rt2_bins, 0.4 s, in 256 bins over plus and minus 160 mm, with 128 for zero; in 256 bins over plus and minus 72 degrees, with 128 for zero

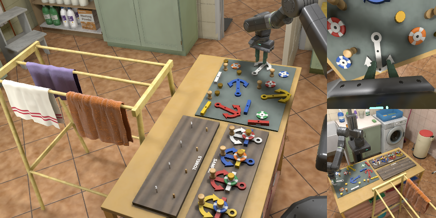R 516 -488 52, 0 0 -100, 95 -30 0, 30. Base. Camera 199 1127 1109, 39 -67 -64, -90 -41 -12

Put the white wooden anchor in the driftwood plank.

0 126 133 127 128 128 128 185 128 128 128
